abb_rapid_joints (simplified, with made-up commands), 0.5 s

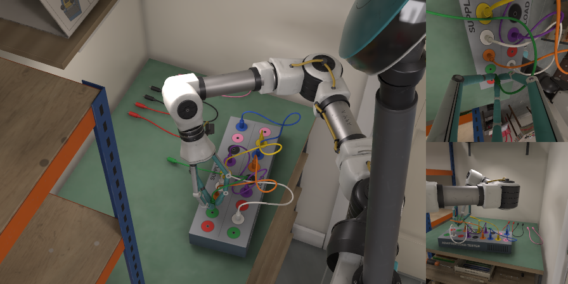R joints 96 60 -84 100 -67 101 71, 438 -211 109, -34 23 -91, -81 43 41, 8, tips 0 -12 197, 8 5 197, -8 5 197. Torso joints 242. Base. Camera 89 587 1486, 24 -56 -79, -92 -39 -1
MoveAbsJ [95.6,60.1,-83.5,100.0,-67.2,101.0,71.4], v10, fine, tool0;
g_MoveTo 7.6;
Set_thumb [0.0,-11.9,197.4];
Set_index [7.7,4.8,197.1];
Set_middle [-8.1,5.2,197.4];
Set_torso [242.4];
Set_base [0.0,0.0,0.0];

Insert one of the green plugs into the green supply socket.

MoveAbsJ [93.1,61.0,-84.0,100.8,-69.9,97.7,69.7], v60, fine, tool0;
g_MoveTo 7.7;
Set_thumb [0.0,2.3,192.5];
Set_index [-13.0,-6.3,187.2];
Set_middle [12.2,-6.9,187.5];
Set_base [0.2,0.0,0.0];
